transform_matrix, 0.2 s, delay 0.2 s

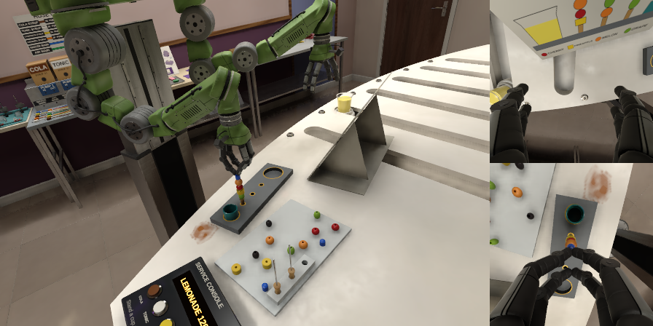R 406 -78 146, 0 0 -100, -98 -20 0, 0, tips 19 -5 147, 18 8 147, -18 7 148, -18 -7 148. L 447 442 242, 0 0 -100, -28 -96 0, 126, tips 18 74 147, 18 -74 147, -18 -74 147, -18 74 147. Base. Camera 881 -604 595, -55 65 -52, 80 58 -14
right matrix: 0.199 -0.980 0.002 0.406 -0.980 -0.199 -0.003 -0.078 0.003 -0.001 -1.000 0.146; gripper: 0.000; thumb: 0.019 -0.005 0.147; index: 0.018 0.008 0.147; middle: -0.018 0.007 0.148; ring: -0.018 -0.007 0.148
left matrix: 0.960 -0.279 0.001 0.447 -0.279 -0.960 0.001 0.442 0.001 -0.001 -1.000 0.242; gripper: 0.126; thumb: 0.018 0.074 0.147; index: 0.018 -0.074 0.147; middle: -0.018 -0.074 0.147; ring: -0.018 0.074 0.147
base: 0.000 0.000 0.000

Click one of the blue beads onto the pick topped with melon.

right matrix: 0.199 -0.980 0.001 0.406 -0.980 -0.199 -0.003 -0.078 0.003 0.000 -1.000 0.134; thumb: 0.019 -0.001 0.145; index: 0.018 -0.002 0.143; middle: -0.018 -0.006 0.143; ring: -0.018 0.005 0.142
left matrix: 0.960 -0.279 0.001 0.447 -0.279 -0.960 0.001 0.442 0.001 -0.002 -1.000 0.242
